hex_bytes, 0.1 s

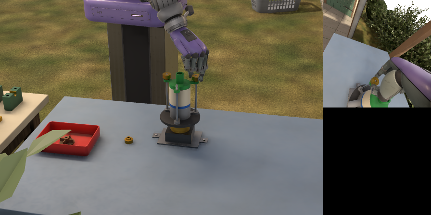R 84 561 1243, 0 100 1, 67 1 -74, 2, tips 14 33 121, 16 66 122, 7 32 73, -8 28 66, -17 31 58. Base. Camera 1561, -1 47 88, 100 2 0

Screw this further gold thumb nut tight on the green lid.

8008008007FF7FFAA6FEE8028187F28017DC7F48008008008017FE7F3800800800800800800
